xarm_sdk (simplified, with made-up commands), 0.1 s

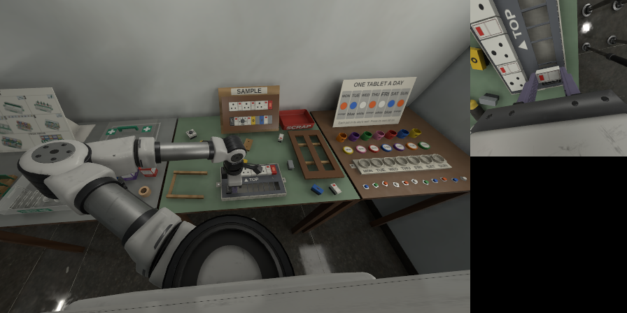R 544 -24 68, -1 0 -100, -100 -1 1, 44. Base. Head -4 53. Camera 244 -6 649, 61 -5 -79, -8 -100 0
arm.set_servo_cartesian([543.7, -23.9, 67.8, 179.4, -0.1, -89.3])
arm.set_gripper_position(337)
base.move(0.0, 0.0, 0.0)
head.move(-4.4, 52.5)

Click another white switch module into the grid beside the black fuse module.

arm.set_servo_cartesian([543.6, -23.9, 50.8, 179.5, 0.0, -89.3])
arm.set_gripper_position(261)
head.move(-4.5, 52.5)
